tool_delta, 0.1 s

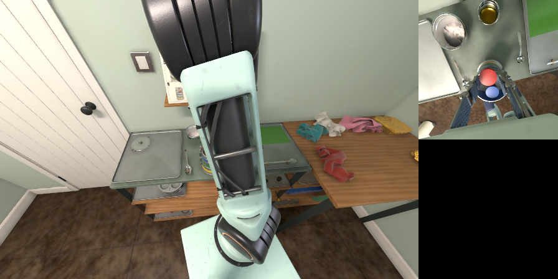R 16 500 471, 1 100 0, 100 -1 10, 46. Base. Head -20 48. Camera 689, 0 74 67, 100 0 0

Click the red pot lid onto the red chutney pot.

R500500500500500500491
